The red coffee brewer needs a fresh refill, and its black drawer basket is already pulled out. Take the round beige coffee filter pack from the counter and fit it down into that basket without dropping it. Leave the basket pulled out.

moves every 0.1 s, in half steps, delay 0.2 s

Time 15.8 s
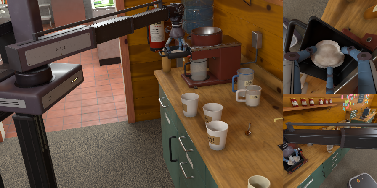C524 R542657748501600500599499515071t500453647i536521647m464521647e525596730

hold
Rt500501500i498500500m502499500
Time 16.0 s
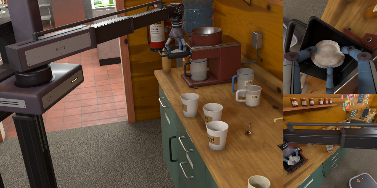C524 R542657748501600500599499515071t500453647i537520647m464521647e524596730

Rt500498500i502502500m498502500
Rt500495500i507505500m493504500
Rt500494500i509506500m491506500
Ri509506500m491506500
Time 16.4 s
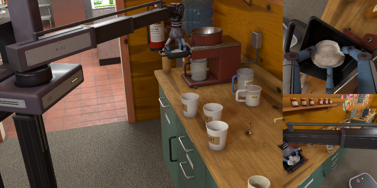C524 R542657748501600500599499515073t500452647i537521647m463521647e524596730

Ri508505500m492505500
Rm492504500
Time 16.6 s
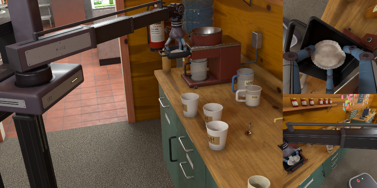C524 R542657748501600500599499515083t500448647i542524647m459524647e524596730

Ri504502500m493504500
Rm492504500
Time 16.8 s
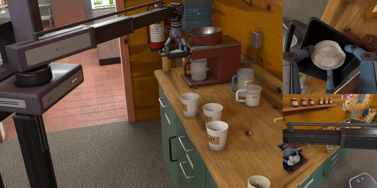C524 R542657749501600500599499515087t500447647i545526647m457525647e524596730

hold
Rm492504499
Rm491504499
hold
Rm491504499
hold
R504492498i505501500m490504499e504492500
R504478498e504478500
R502458498m490503499e504460500
R500440496i505500499e502448500
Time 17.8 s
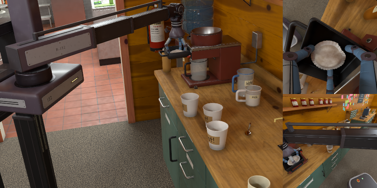C524 R542657749500600500599500515089t500447647i545527647m456527647e524595730

R500430498i501499500m495500500e500442500
R500428500i497499500m503499500e502442500
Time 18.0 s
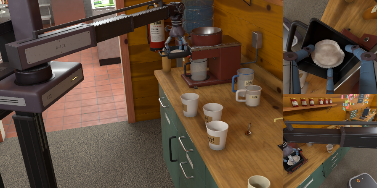C524 R542654749500600500599500515094t500447647i548528647m452529646e525593730

R500434500m506498501e502442502
R500448500m507498500e500448500
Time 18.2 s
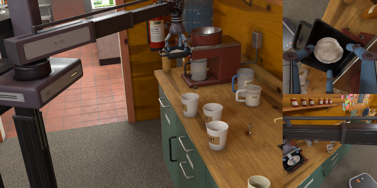C524 R542649748500600500599500515098t500447647i550527646m447529646e525588730

hold
R500486500
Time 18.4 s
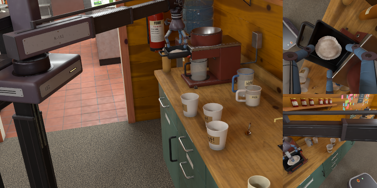C524 R542646748500600500599500515096t500447647i548527647m448529646e525583730

hold
hold
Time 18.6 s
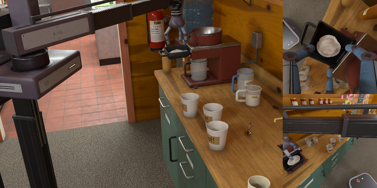C524 R542640748500600500599500515092t500447647i547527647m453527646e525579730

R490500493t500497500i502501500m498501500
R477500487t500492500i507504500m493504501
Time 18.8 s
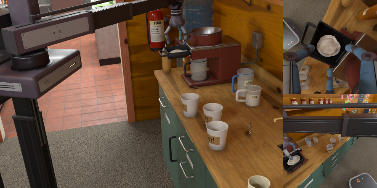C524 R542640748500600500599500515091t500447647i547527647m454527646e525579730

R457500477t500486500i511507500m488507501
R438500468t500485500i515509500m485508500
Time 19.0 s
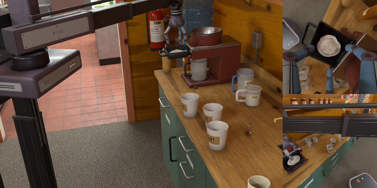C524 R541640748500600500599500515093t500445647i547527647m453527646e524579730

R419500457t500483500i516509500m484509500
R407500449t500486500i514508499m486508499
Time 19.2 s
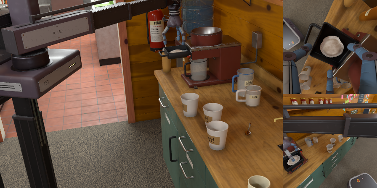C524 R539640747500600500599500515104t500440647i552530647m448530647e522579728

R399500444t500491501
R401500444t500495501
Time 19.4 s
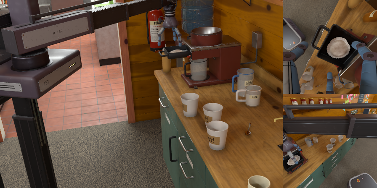C524 R531640743500600500599500515132t500426647i565537647m436537647e516579725

R411500451t500495499
R428500460t500498499
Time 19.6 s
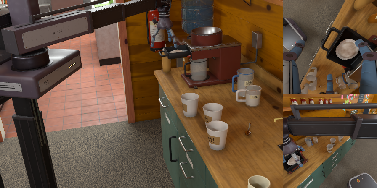C524 R522640738501600500599499515142t500420647i570540646m430541646e507579720

R448500473
R467500482
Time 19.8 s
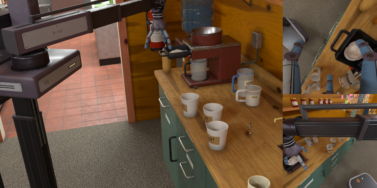C524 R516640735501600500599499515142t500419647i571541646m429541646e500579715

R483500491
hold
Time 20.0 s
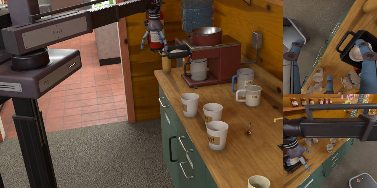C524 R510640732501600500599499515142t500418647i571541646m429541646e495579713

R498500498
hold
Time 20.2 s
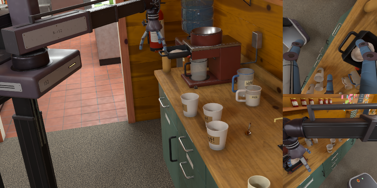C524 R509640731500600500599500515142t500418647i571541646m429541646e493579712

hold
hold
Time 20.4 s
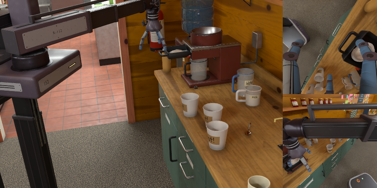C524 R509640731500600500599500515142t500418647i571541646m429541646e493579711

hold
hold
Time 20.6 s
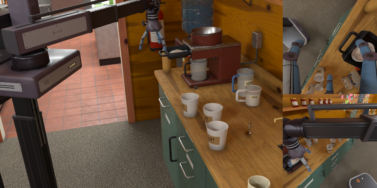C524 R509640731500600500599500515142t500418647i571541646m429541646e493579711

hold
hold
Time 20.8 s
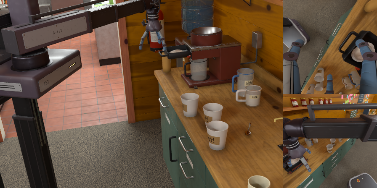C524 R509640731500600500599500515142t500418647i571541646m429541646e493579711

hold
hold
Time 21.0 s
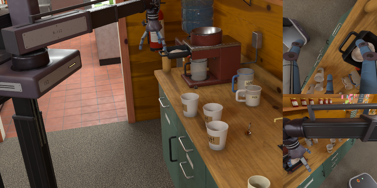C524 R509640731500600500599500515142t500418647i571541646m429541646e493579711

done
